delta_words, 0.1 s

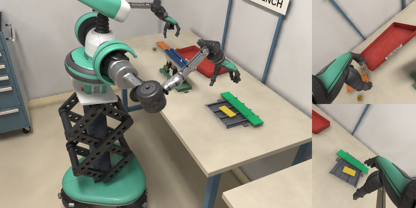R 322 680 1138, 1 100 0, 92 -1 40, 96, tips 15 -12 123, 21 106 124, 4 106 125, -13 107 122, -28 104 102. L 116 726 1776, 1 100 0, -91 1 -41, 65, tips 15 -7 124, 24 -87 125, 7 -87 125, -10 -40 66, -22 -40 59. Base. Camera 1750, 1 58 81, 100 -2 0

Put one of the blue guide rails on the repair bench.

R right 0 L right 9 up 16 near 51 tipaway 0 open 1t500501500i500500500m500500500r500500500l500500500 B500500500
